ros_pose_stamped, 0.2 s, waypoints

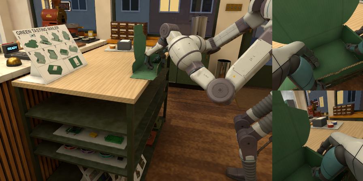R 756 -110 890, 64 23 -74, 48 -87 14, 18, tips 23 35 153, 30 80 153, 6 67 154. L 699 58 890, -18 -25 -95, -98 -1 19, 50, tips 21 -19 153, 30 -89 155, 7 -90 152. Base. Camera 469 1294 1240, 26 -88 -39, -96 -29 1
right_pose: {position: {x: 0.7565, y: -0.1098, z: 0.8902}, orientation: {x: -0.895, y: -0.257, z: -0.363, w: 0.025}}
right_gripper: {position: 0.0178}
right_thumb: {thumb_x: 0.0227, thumb_y: 0.0351, thumb_z: 0.1529}
right_index: {index_x: 0.0298, index_y: 0.0798, index_z: 0.1533}
right_middle: {middle_x: 0.0061, middle_y: 0.0669, middle_z: 0.1538}
left_pose: {position: {x: 0.6989, y: 0.0585, z: 0.8897}, orientation: {x: 0.712, y: -0.685, z: 0.022, w: 0.156}}
left_gripper: {position: 0.0503}
left_thumb: {thumb_x: 0.0215, thumb_y: -0.0190, thumb_z: 0.1532}
left_index: {index_x: 0.0296, index_y: -0.0890, index_z: 0.1548}
left_middle: {middle_x: 0.0068, middle_y: -0.0905, middle_z: 0.1522}
base: {forward: 0.0000, left: 0.0000, turn_left: 0.000}

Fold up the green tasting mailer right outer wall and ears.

right_pose: {position: {x: 0.7579, y: -0.1111, z: 0.8896}, orientation: {x: -0.896, y: -0.255, z: -0.362, w: 0.031}}
right_gripper: {position: 0.0000}
right_thumb: {thumb_x: 0.0236, thumb_y: 0.0575, thumb_z: 0.1464}
right_index: {index_x: 0.0298, index_y: 0.0705, index_z: 0.1505}
right_middle: {middle_x: 0.0061, middle_y: 0.0608, middle_z: 0.1503}
left_pose: {position: {x: 0.6972, y: 0.0583, z: 0.8816}, orientation: {x: 0.712, y: -0.682, z: 0.016, w: 0.165}}
left_gripper: {position: 0.0502}
left_thumb: {thumb_x: 0.0213, thumb_y: -0.0211, thumb_z: 0.1531}
left_index: {index_x: 0.0296, index_y: -0.0889, index_z: 0.1548}
left_middle: {middle_x: 0.0061, middle_y: -0.0938, middle_z: 0.1548}
base: {forward: -0.0001, left: 0.0000, turn_left: 0.000}
